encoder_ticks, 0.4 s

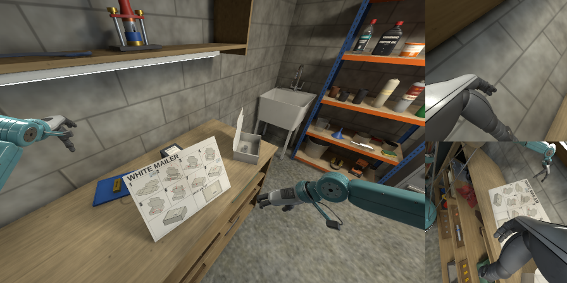R joints 79 51 -103 104 95 -35 -51, 430 -151 152, 21 0 -98, -1 100 0, 67, tips 16 6 124, 21 87 125, 4 88 125. L joints 2 58 30 101 30 -65 29, 452 651 351, 34 25 -91, -72 -55 -42, 96, tips 15 12 123, 21 -103 125, 4 -106 126. Torso joints 453. Base. Head 11 37. Camera 114 17 673, 78 16 -61, 20 -98 0
2946,2627,881,3233,3133,1652,1471,67,16,6,124,21,87,125,4,88,125,2067,2710,2388,3196,2387,1304,2377,96,15,12,123,21,-103,125,4,-106,126,453,0,0,2048,2179,2472

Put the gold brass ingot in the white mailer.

2946,2627,881,3234,3132,1652,1472,67,16,5,124,21,87,125,4,87,125,2080,2692,2320,3153,2375,1316,2380,96,15,12,123,21,-106,124,4,-106,126,453,0,0,2048,2178,2473
